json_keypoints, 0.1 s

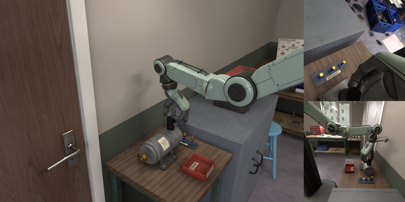R 710 85 159, 25 23 -94, -69 -64 -34, 33, tips 18 29 149, 31 81 150, 8 80 150, -14 49 80. Camera -17 660 673, 77 -49 -41, -54 -84 1
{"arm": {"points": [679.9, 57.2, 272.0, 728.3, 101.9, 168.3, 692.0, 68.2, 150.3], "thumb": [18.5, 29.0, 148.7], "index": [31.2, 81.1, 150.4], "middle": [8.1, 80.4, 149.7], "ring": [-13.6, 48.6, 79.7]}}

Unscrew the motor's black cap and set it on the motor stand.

{"arm": {"points": [680.7, 57.5, 272.2, 724.2, 98.0, 166.0, 697.1, 72.6, 152.6], "thumb": [20.0, 32.9, 147.1], "index": [30.5, 78.9, 148.8], "middle": [8.1, 78.3, 148.6], "ring": [-13.6, 48.6, 79.5]}}
